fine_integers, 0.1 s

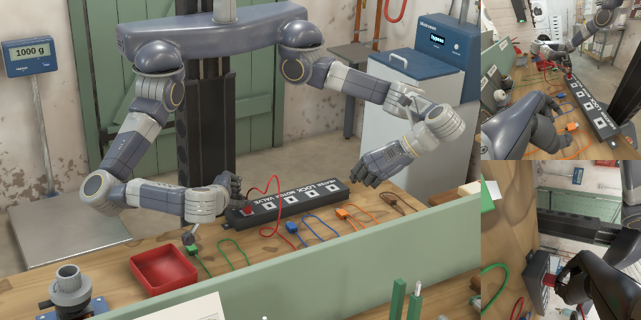R 344 -102 71, -4 87 -50, -100 -1 8, 0, tips 14 40 123, 16 59 125, 7 44 65, -10 42 58, -22 41 52. L 459 163 128, -51 0 -86, 0 100 0, 24, tips 15 -20 125, 15 -74 125, 6 -43 74, -10 -40 66, -21 -39 60. Base. Camera 1516 -717 900, -78 40 -48, 46 89 0
34368,-10238,7108,-15692,16346,9910,0,1446,3998,12303,1573,5885,12498,663,4389,6509,-1011,4248,5757,-2201,4138,5174,45948,16318,12809,-51,-26010,32,2358,1534,-2007,12451,1515,-7397,12506,588,-4333,7417,-963,-4009,6646,-2114,-3930,5992,0,0,0

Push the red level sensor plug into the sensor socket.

34188,-10082,7108,-15816,16428,9714,2428,1478,1834,12452,1469,7517,12548,663,4350,7145,-999,4092,6354,-2099,3942,5892,46010,16261,12687,-52,-26006,31,2392,1545,-1974,12455,1499,-7411,12506,578,-4336,7430,-970,-4080,6608,-2093,-3933,6003,-2,-2,0
